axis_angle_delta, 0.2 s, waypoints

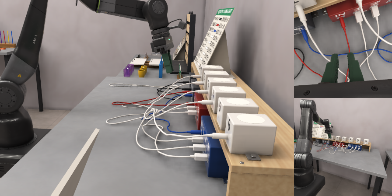R 635 125 162, 27 -7 -96, -22 -98 1, 16. Base. Camera 642 -938 362, -8 96 -28, 100 9 1

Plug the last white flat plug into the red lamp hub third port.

position: -1.5 5.9 -1.0; rotation: 0.31 0.71 -0.63 2.4
base: 0.0 0.0 0.0
